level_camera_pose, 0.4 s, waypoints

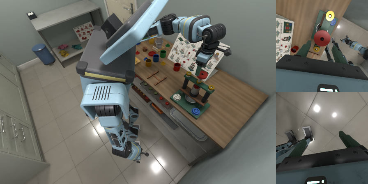R -96 1323 254, 0 100 0, -5 0 -100, 110. L 311 535 537, 4 100 -2, -66 1 -75, 70. Base. Camera 1716, -6 80 60, 100 8 0
R476831314500600500495500400110 L578634384504600498434501425070 B500500500

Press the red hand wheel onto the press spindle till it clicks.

L561627394523596487435506425070
